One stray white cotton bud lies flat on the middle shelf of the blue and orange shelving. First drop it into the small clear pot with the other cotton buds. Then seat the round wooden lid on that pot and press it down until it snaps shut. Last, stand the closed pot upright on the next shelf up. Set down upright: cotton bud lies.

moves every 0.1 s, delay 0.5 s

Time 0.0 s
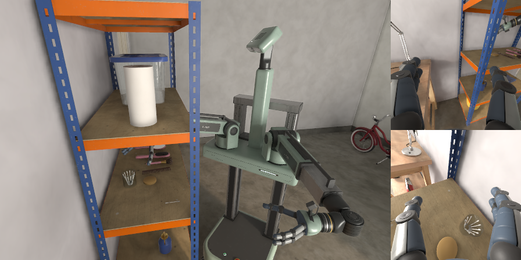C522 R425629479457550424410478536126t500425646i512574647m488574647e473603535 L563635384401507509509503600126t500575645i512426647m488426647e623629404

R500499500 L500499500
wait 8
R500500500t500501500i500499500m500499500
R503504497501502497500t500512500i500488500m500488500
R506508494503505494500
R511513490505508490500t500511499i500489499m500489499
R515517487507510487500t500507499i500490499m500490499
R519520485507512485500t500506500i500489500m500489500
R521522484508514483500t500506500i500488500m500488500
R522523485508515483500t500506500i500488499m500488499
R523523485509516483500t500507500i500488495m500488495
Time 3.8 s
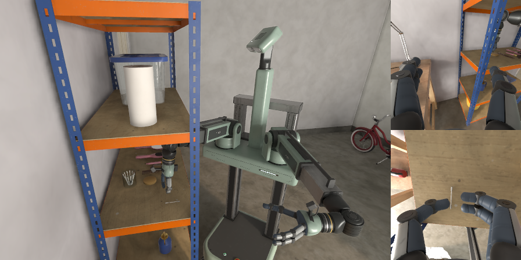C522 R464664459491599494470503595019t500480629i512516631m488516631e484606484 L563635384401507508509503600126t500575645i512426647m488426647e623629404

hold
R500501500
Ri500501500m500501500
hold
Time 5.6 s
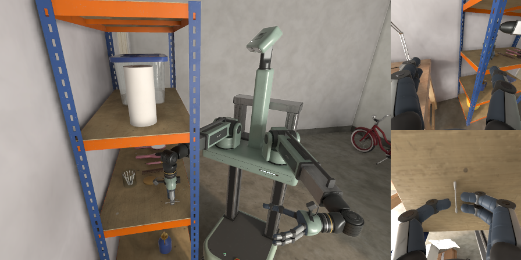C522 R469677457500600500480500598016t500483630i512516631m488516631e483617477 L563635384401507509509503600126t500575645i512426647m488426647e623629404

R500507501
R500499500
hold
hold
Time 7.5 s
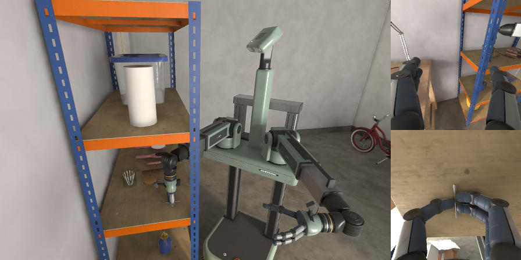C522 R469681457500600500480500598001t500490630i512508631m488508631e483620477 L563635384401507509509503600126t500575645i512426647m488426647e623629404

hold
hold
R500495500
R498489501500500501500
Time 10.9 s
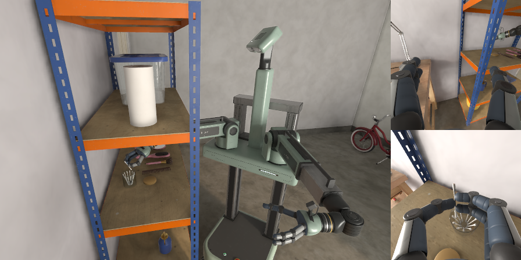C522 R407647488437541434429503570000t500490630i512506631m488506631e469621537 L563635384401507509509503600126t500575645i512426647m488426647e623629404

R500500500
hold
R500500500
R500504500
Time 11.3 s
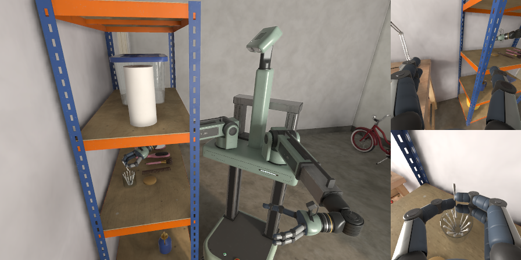C522 R404649490435534432428500569000t500490630i512506631m488506631e467626539 L563635384401507509509503600126t500575645i512426647m488426647e623629404

R500508499
R500510499
R500509499
R500506500
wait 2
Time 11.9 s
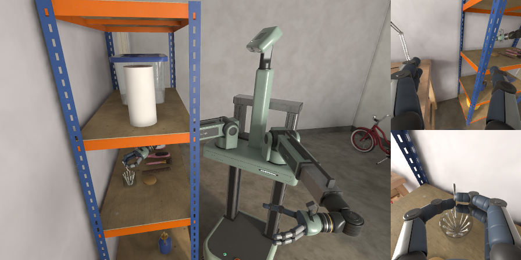C522 R404649490435534432428500569000t500490630i512506631m488506631e467626539 L563635384401507509509503600126t500575645i512426647m488426647e623629404

hold
hold
Rt500500501i500499500m500499500
Rt500488510i500512510m500512510
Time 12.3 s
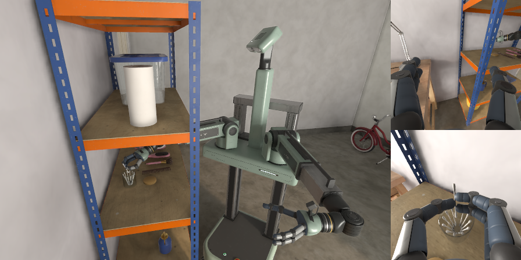C522 R404652489435534432428500569000t500490630i512506631m488506631e467629539 L563635384401507508509503600126t500575645i512426647m488426647e623629404

Rt500464519i500538519m500538519
Rt500447516i500553517m500553517
Rt500448506i500551507m500549508
Ri500533498m500533498
Ri500518496m500519496
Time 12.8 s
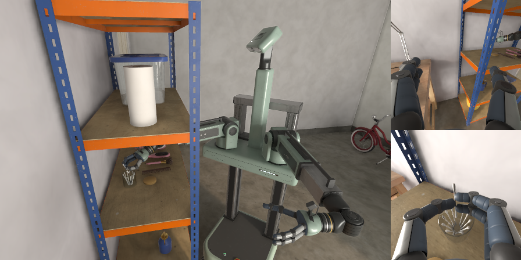C522 R404652490435534432428500569000t500490630i512506631m488506631e467629539 L563635384401507509509503600126t500575645i512426647m488426647e623629404

Rt500494498i500509497
hold
R501500501502500499500t500510499i500490499m500490499
R504502503504499497500
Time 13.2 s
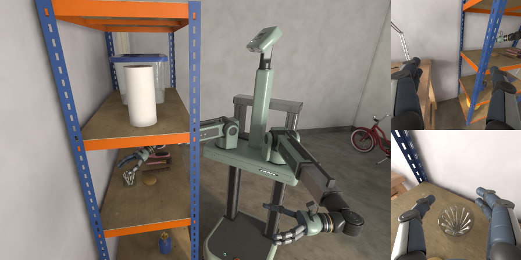C522 R404652490435534432428500569096t500442649i512555651m488555651e467629539 L563635384401507509509503600126t500575645i512426647m488426647e623629404

R509504506508499493500t500511499i500489499m500490499
R513506510511498490500t500508499i500490499m500491499
R515507513514498487500t500507500i500489500m500489500
R517508514516498485500t500506500i500494500
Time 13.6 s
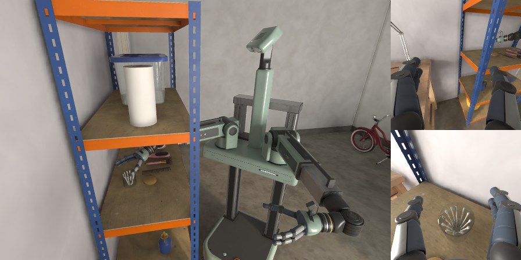C522 R404652490435534432428500569126t500426646i512573647m488573647e467629539 L563635384401507509509503600126t500575645i512426647m488426647e623629404

R518509514518499484500t500506500i500495500m500495500
R518509514519499483500t500499500i500498500m500499500
R518509512519499483500t500500501i500494501m500497500
R517508511519499483500t500502500i500499500m500499500
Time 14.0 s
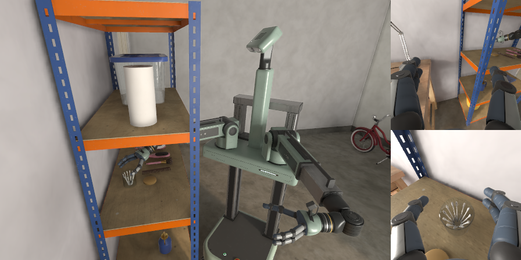C522 R406654491438542434427499568103t500439646i512559646m488560647e467626539 L563635384401507509509503600126t500575645i512426647m488426647e623629404

R517508509519499484500t500501500i500499500
R517508508519499484500t500505500i500498500m500497500
R518508505519499484500t500503500i500501500m500500499
R518508504519499484500t500504500i500498500m500498500
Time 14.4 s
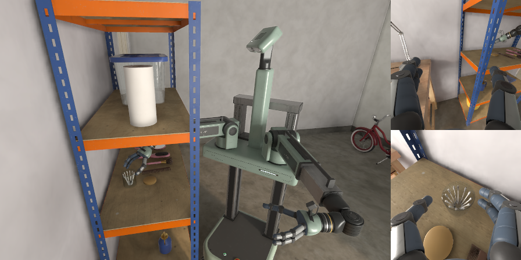C522 R412657495448563442425499566089t500445646i512551646m488551647e467619539 L563635384401507509509503600126t500575645i512426647m488426647e623629404

R518509502519499484500t500501500i500502500m500501500
R518509501519499484500m500501500
R518509500519499484500
R519509499518499484500
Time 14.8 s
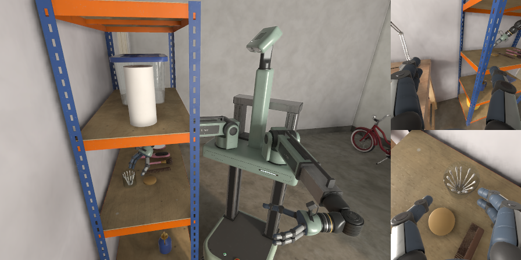C522 R417661499461581456424499565086t500446646i512549647m488550647e465613534 L563635384401507509509503600126t500575645i512426647m488426647e623629404

R518509498517499486500
R516510498515499487500
R513511498512499490500
R510513499509499492500
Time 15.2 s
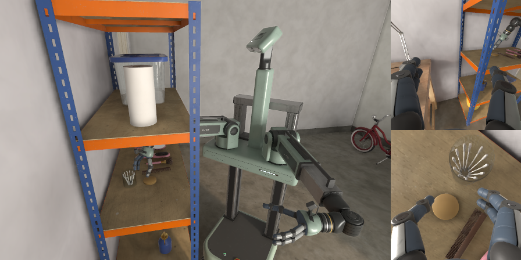C522 R423664500476594474423498564083t500449646i512549647m488549647e461609527 L563635384401507508509503600126t500575645i512426647m488426647e623629404

R507511500506500495500
R504508500504500497500
hold
hold
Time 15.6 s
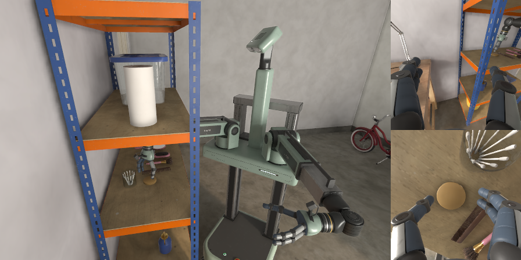C522 R429667501491599492422498563084t500449646i512550647m488550647e457609517 L563635384401507508509503600126t500575645i512426647m488426647e623629404

hold
R500499500
hold
hold
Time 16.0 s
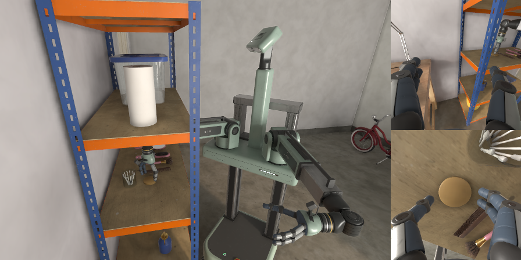C522 R432671501498600501422498562084t500449646i512550647m488550647e455612513 L563635384401507508509503600126t500575645i512426647m488426647e623629404

hold
R500498500
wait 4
R499502500
R499504499499500499500
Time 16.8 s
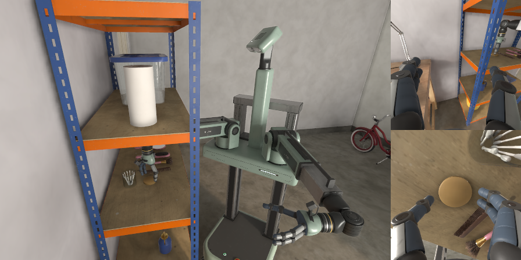C522 R432671501498600501422498562084t500449646i512550647m488550647e455612512 L563635384401507509509503600126t500575645i512426647m488426647e623629404

R499506499
R499507499
R500507500
R500507500
R500507500
R500507500
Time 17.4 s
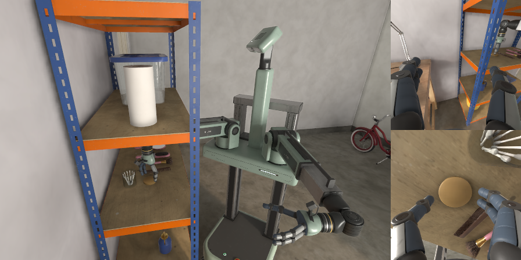C522 R432671500498600501422498562084t500449646i512550647m488550646e455612512 L563635384401507509509503600126t500575645i512426647m488426647e623629404

R500507500
R500507500
R500507500
R500506500
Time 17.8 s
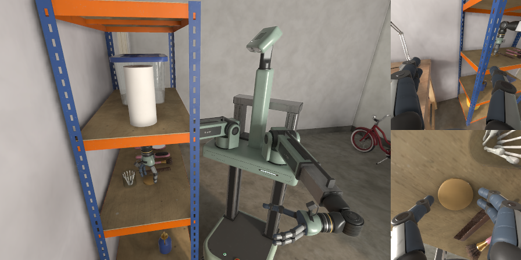C522 R432674500499600501422499562084t500449646i512550647m488550647e454614512 L563635384401507509509503600126t500575645i512426647m488426647e623629404

R500499500
Rt500500499
hold
hold
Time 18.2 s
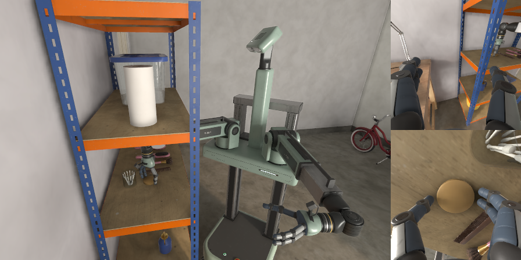C522 R432676500499600501422499562084t500449646i512550647m488550646e454616512 L563635384401507509509503600126t500575645i512426647m488426647e623629404

hold
hold
Rt500503500i500498500m500497500
Rt500505501i500495500m500495500
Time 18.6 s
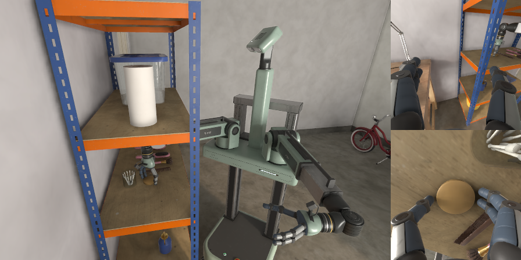C522 R432677500499600500422499562084t500449646i512550647m488550646e454616512 L563635384401507508509503600126t500575645i512426647m488426647e623629404

Rm500495500
Rt500503500i500495500m500495500
Ri500495500m500495500
Rt500502500i500495500m500495500
Rt500497500i500495500m500495500
Ri500495500m500495500
Ri500495500m500501500
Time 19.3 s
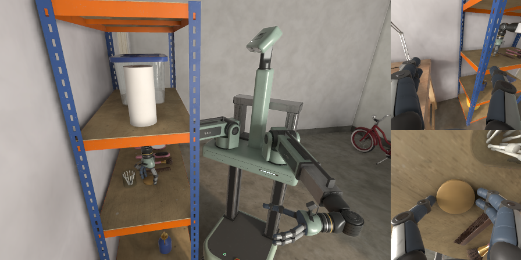C522 R432677500499600501422499562076t500453646i512546647m488546646e454616512 L563635384401507509509503600126t500575645i512426647m488426647e623629404

Ri500495500m500502500
Ri500495500m500502500
Rt500504500i500499500m500497500
Rt500515499i500492499m500490499
Rt500524497i500486497m500483497
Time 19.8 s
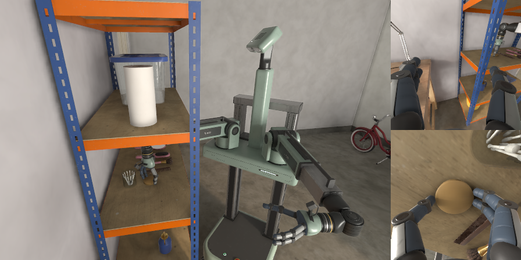C522 R432677500499600501422499562071t500451645i512540647m488540647e454616512 L563635384401507509509503600126t500575645i512426647m488426647e623629404

Rt500527496i500480496m500481497
hold
Rt500527496i500478496m500480497
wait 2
R500492500
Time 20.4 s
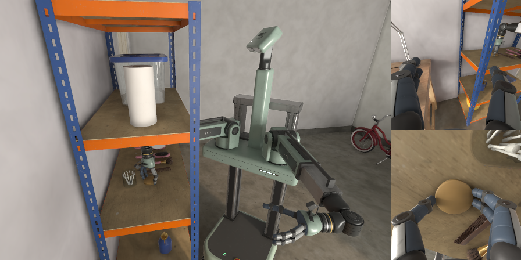C522 R432677500499600501422499562067t500454645i512538647m488538646e454616512 L563635384401507509509503600126t500575645i512426647m488426647e623629404

R500482500
R499468500
R496457500
R488448498499500502500
R478445497498500503500
R464453494497500504500
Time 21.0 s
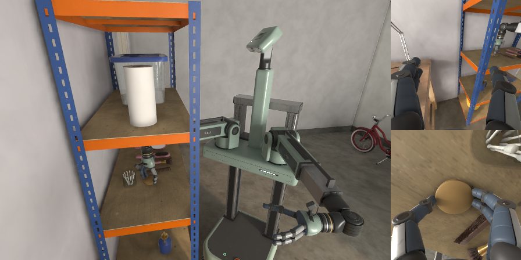C522 R432676500499600501422499562066t500455645i512537647m488538646e454616512 L563635384401507509509503600126t500575645i512426647m488426647e623629404

R454466492
R451481490499500500500
R454492489501500498500
R462500490503500497500
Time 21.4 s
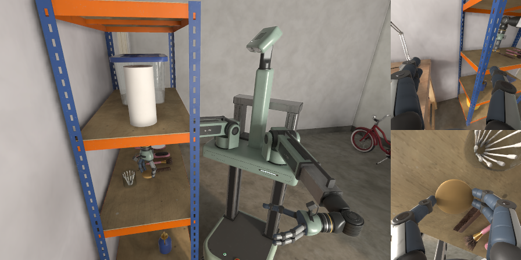C522 R430663500498600500422498562066t500455645i512537647m488538646e453607512 L563635384401507509509503600126t500575645i512426647m488426647e623629404

R471505491
R482506494
hold
R497501499501500500500
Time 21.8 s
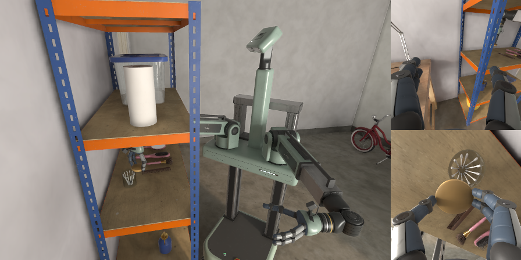C522 R417653497496600498422498562066t500455645i512537647m488538646e443597510 L563635384401507508509503600126t500575645i512426647m488426647e623629404

hold
hold
hold
R499500498
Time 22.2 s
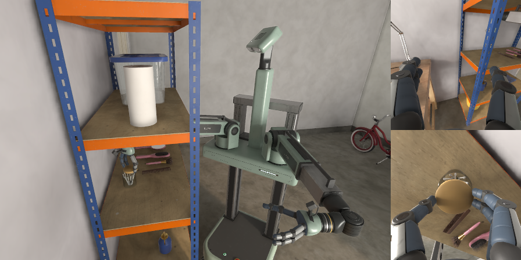C522 R408654494499600501422499562066t500455645i512537647m488538646e431597506 L563635384401507508509503600126t500575645i512426647m488426647e623629404

R497500496
R495500494
R495500494
R496501496
R498502498
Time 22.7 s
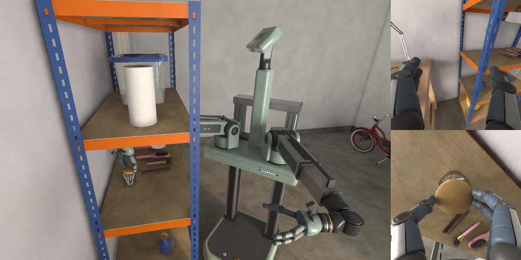C522 R407654494499600501422498562066t500455645i512537647m488538646e430597505 L563635384401507509509503600126t500575645i512426647m488426647e623629404

R499503499
R500503500
R500503500
R500503500
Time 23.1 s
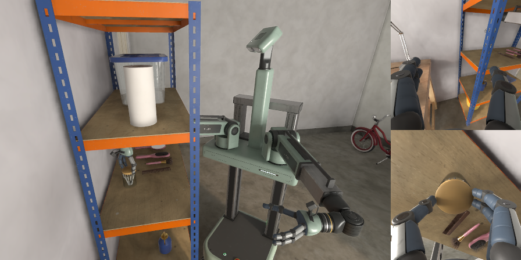C522 R406654493499600501422498562066t500455645i512537647m488538646e429597503 L563635384401507508509503600126t500575645i512426647m488426647e623629404

R500503500
R500504500
R500506500
R500507501
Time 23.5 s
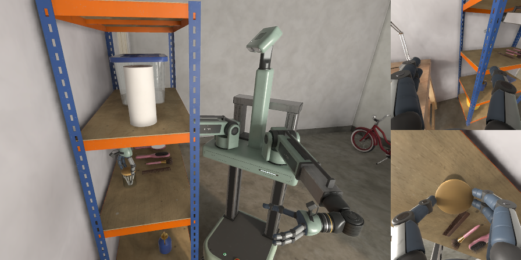C522 R406655492499600501422498562066t500455645i512537647m488538646e428598503 L563635384401507509509503600126t500575645i512426647m488426647e623629404

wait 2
R500508500
R500509500
R500510500
R500511500
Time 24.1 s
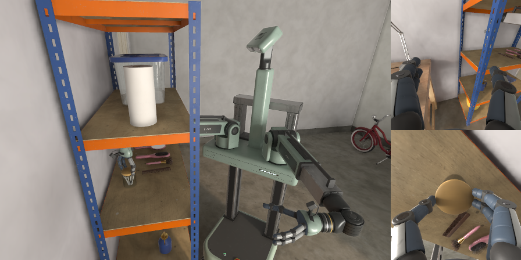C522 R406656492498600501422498562066t500455645i512537647m488538646e429599503 L563635384401507509509503600126t500575645i512426647m488426647e623629404

R500511500
hold
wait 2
R500504500t500522497i500483497m500484497 L494500510501502498500t500496500i500505500m500505500
R500500500500500500500t500508500i500493500m500494500 L488500521501504496500t500491501i500505501m500505501
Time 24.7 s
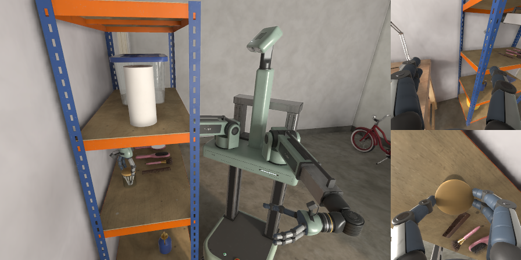C522 R406657492498600501422498562066t500455645i512537647m488538646e429599503 L564635384401507509509503600126t500575645i512426647m488426647e623629404

R500499500t500499500i500501500m500501500 L480501536502507493500t500490503i500507502m500507502
R501499500t500497500i500503500m500503500 L475501548503510491500t500498500i500503500m500503500
Rt500496500i500505500m500505500 L471502557504512489500t500499499i500503499m500503499
R501498501t500485500i500519500m500518500 L469503562504513488500
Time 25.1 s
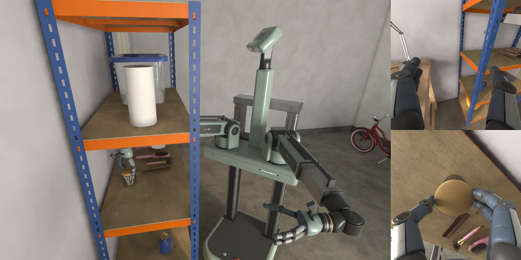C522 R406657492498600501422498562066t500455645i512537646m488538646e429600503 L564635384401507509509503600126t500575645i512426647m488426647e623629404

R503495504499500500500t500475500i500527500m500525500 L467503564504513487500t500498499i500503499m500503499
R507491510498501501500t500475500i500527500m500526501 L467503565504514487500t500497500i500501500m500501500
R515492522496502504500t500486500i500516500m500516500 L466503565504514487500t500486502i500511502m500511502
R522495534493504506500t500495500i500510499m500511499 L466502565504514487500t500499500i500501500m500501500
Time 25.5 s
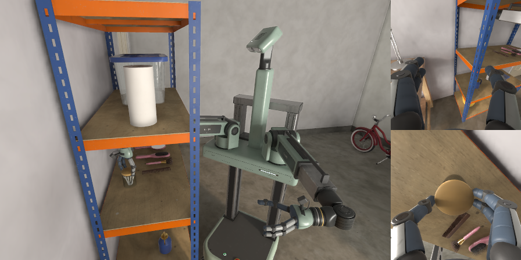C522 R406657492498600501422498562070t500453645i512539647m488540646e429599503 L559636393402512515515501599117t500566647i512433648m488433648e618627409

R524500547490506509500m500505499 L466503565504513487500t500492501i500508501m500508501
R522504557488508511500 L466503566504513487500t500506499i500496499m500496499
R515505563487509513500 L465503565503513488500t500504499i500497499m500497499
R508504565487510514500 L463503565503512488500
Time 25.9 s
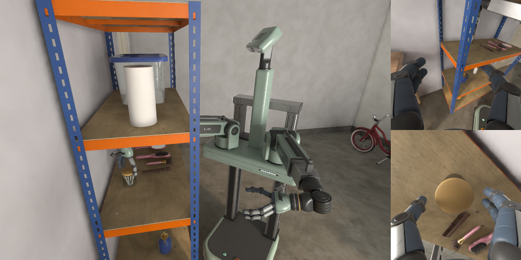C522 R407656493498600500422498562117t500430646i512564647m488563647e430599505 L548637413407524529528493596112t500565646i512436647m488436647e608622420

R501501566487511514500 L461503564502511489500
R496499566487512514500 L459504563502509489500
R494496564488512514500 L456505561501508490500
R493495562488511514500 L453505558500506492500
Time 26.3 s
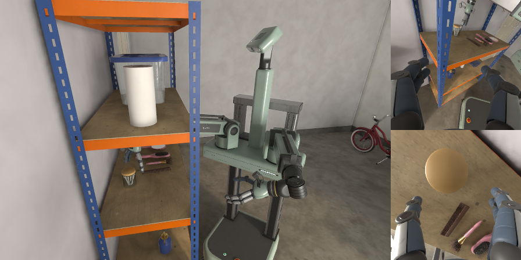C522 R413655506489599491426498567126t500425646i512574647m488574646e442599521 L537639434417535543540484590100t500559647i512441648m488441648e595618432

R493495556490510513500 L448505554498504494500
R494495549491509511500 L444506550496501495500
R495496539493508509500 L439506543495499497500
R496497530495506507500 L435507537494496498500
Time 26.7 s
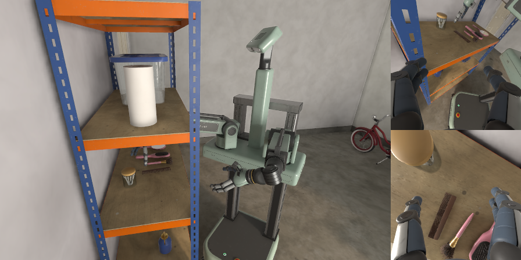C522 R413656526474594479434498575126t500425646i512574647m488574646e453603544 L525640454428544554548476584109t500563646i512437647m488437647e581615443

R497498519 L432507529493495500500
L429507524492493501500
R500499504 L428508518492492502500
L426508513492492503500
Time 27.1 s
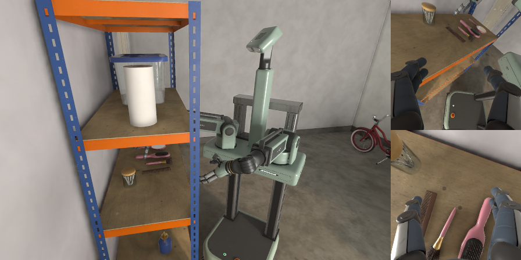C522 R410655544458586471443500582126t500425646i512574647m488574646e461606562 L509642471435550557551473582109t500564646i512437647m488437647e565614456

L425508509492492504500
L425508506492492504500
L425508503492493504500
L425508500492493504500
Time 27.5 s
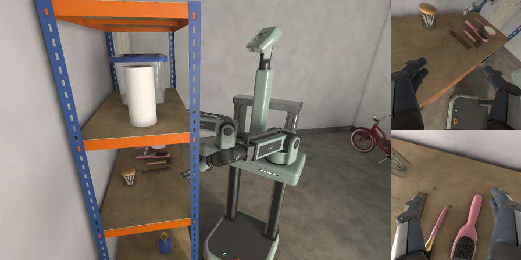C522 R409654552452582470447500585126t500425646i512574647m488574646e463607569 L488645482434555550547478586109t500564646i512437647m488437647e549613466

L426509498493494503500
L429510497494495503500
L436511498495496503500
L445512499496497502500
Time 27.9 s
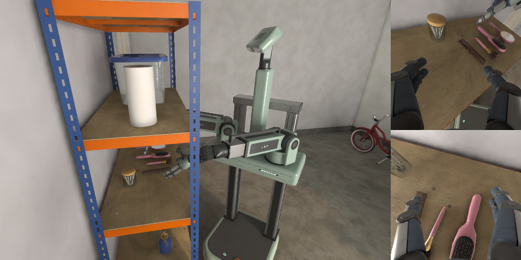C522 R409654552452582470447500585126t500425646i512574647m488574646e463607569 L465647485429557540540487591109t500564646i512437647m488437647e531614472

L456512501497497502500
L467511502498498501500
L480507501
hold
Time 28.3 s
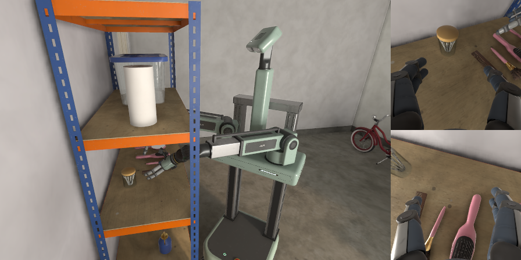C522 R409654552452582470447500585126t500425646i512574647m488574646e463607569 L442650485425558531535495594109t500564646i512437647m488437647e511616475

hold
hold
hold
hold
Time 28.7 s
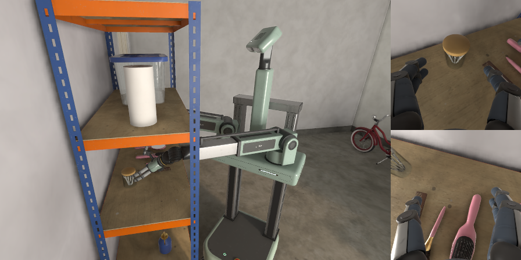C522 R409654552452582470447500585126t500425646i512574647m488574646e463607569 L426654485423558527532499595109t500564646i512437647m488437647e497619477

hold
R501498499
L501498498
hold
R501499499
L501499499
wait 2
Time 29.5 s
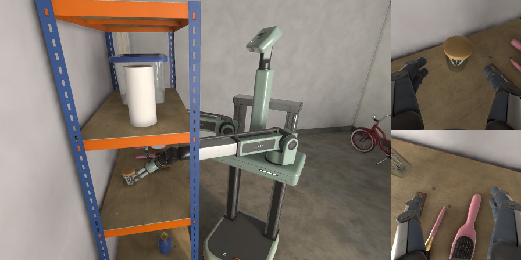C522 R409654552452582470447500585126t500425646i512574647m488574646e463607569 L423655485423558526532500595109t500564646i512437647m488437647e495620477

L496503502t500494500i500505500m500505500
L491507504
L483513507i500505500m500505500
L478516508i500505500m500505500
L475519509i500505500m500505500
L474519509t500502500i500501500m500501500
